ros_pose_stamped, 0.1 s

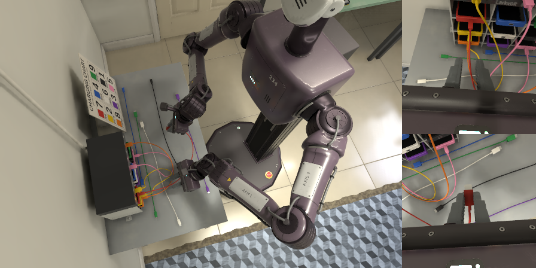R 427 -114 206, 39 -21 -90, -48 -88 0, 14. L 530 81 165, 75 -18 -64, -23 -97 -1, 21. Base. Camera 566 312 1255, -21 -30 -93, -88 48 4
right_pose: {position: {x: 0.4271, y: -0.1136, z: 0.2061}, orientation: {x: 0.943, y: -0.243, z: 0.220, w: 0.057}}
right_gripper: {position: 0.0141}
left_pose: {position: {x: 0.5303, y: 0.0813, z: 0.1646}, orientation: {x: 0.899, y: -0.108, z: 0.422, w: 0.047}}
left_gripper: {position: 0.0212}
base: {forward: 0.0000, left: 0.0000, turn_left: 0.000}

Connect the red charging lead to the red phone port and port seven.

right_pose: {position: {x: 0.4519, y: -0.0982, z: 0.2157}, orientation: {x: 0.952, y: -0.194, z: 0.231, w: 0.047}}
right_gripper: {position: 0.0001}
left_pose: {position: {x: 0.4816, y: 0.0947, z: 0.1657}, orientation: {x: 0.900, y: -0.104, z: 0.420, w: 0.045}}
base: {forward: 0.0001, left: -0.0001, turn_left: 0.000}
